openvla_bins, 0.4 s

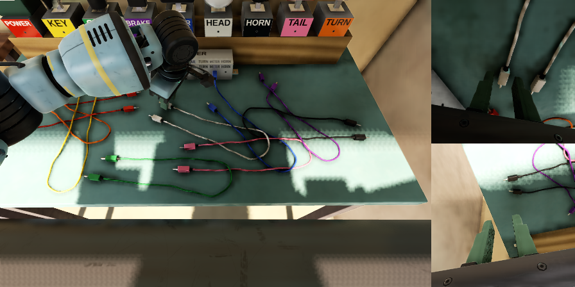R 412 -89 336, 0 20 98, -100 -1 1, 27. L -133 -121 564, -27 36 89, -41 80 -45, 27. Base. Head 0 60. Camera 459, 0 -50 -87

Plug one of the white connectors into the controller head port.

128 128 128 128 128 128 62 129 134 138 128 129 130 63 128 128 128 128 128
